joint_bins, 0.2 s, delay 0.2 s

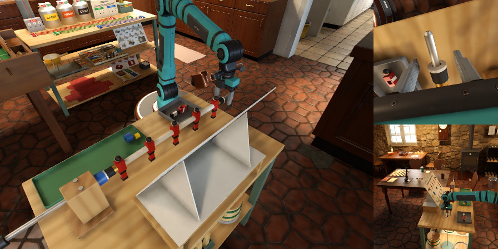R joints -31 4 99 0 77 76, 599 327 126, 0 0 -100, 70 71 0, 62. Base. Camera 1393 177 672, -75 -2 -66, -2 100 0

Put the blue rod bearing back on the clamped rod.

130 127 115 128 142 126 143 128 128 128
